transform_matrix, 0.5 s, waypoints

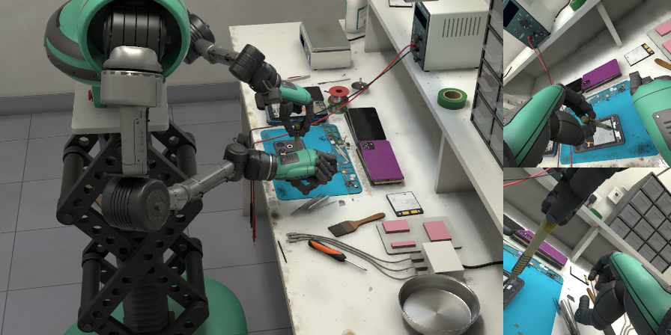R 399 -94 815, 62 1 -79, 79 2 62, 16, tips 17 25 106, 17 68 107, 6 44 74, -10 41 66, -21 39 60. L 349 7 894, 3 4 -100, -96 -27 -4, 5, tips 15 -38 124, 24 -57 125, 6 -58 124, -11 -43 56, -22 -42 51. Base. Camera 75 -1509 1888, 9 81 -58, 99 -12 -1
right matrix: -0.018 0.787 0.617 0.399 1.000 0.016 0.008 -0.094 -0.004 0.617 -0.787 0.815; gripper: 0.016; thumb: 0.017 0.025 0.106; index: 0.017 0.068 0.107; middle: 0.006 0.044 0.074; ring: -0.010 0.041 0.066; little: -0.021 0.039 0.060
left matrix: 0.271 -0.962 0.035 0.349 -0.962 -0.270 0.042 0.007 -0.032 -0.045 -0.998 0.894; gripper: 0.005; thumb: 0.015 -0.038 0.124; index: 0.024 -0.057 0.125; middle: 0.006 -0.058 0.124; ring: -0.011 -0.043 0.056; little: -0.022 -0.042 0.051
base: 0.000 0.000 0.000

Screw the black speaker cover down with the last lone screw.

right thumb: 0.017 0.025 0.107; index: 0.017 0.068 0.108
left matrix: 0.269 -0.963 0.013 0.350 -0.962 -0.268 0.059 0.006 -0.053 -0.028 -0.998 0.894; gripper: 0.000; thumb: 0.016 -0.047 0.121; index: 0.023 -0.051 0.123; middle: 0.005 -0.054 0.123; ring: -0.010 -0.043 0.057; little: -0.022 -0.042 0.052
